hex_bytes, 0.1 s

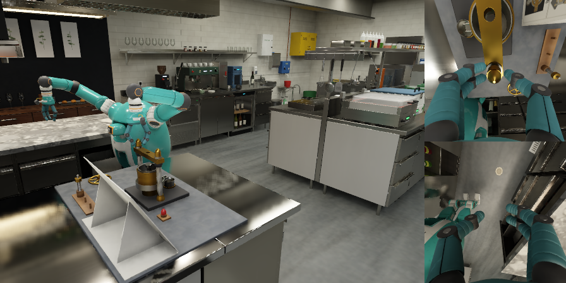R -1046 400 1783, 0 100 1, -90 0 43, 37, tips 0 -28 145, 12 26 147, -12 27 147. L -347 394 1259, 0 100 0, -84 -1 -55, 31, tips 0 24 145, 12 -24 146, -12 -24 147. Base. Camera 658, 0 30 95, 100 0 0

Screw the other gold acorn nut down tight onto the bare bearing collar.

800800800800800800B338008008008008008008008008008047F47FC8087FB592C0A800800800800800800800800800800800800
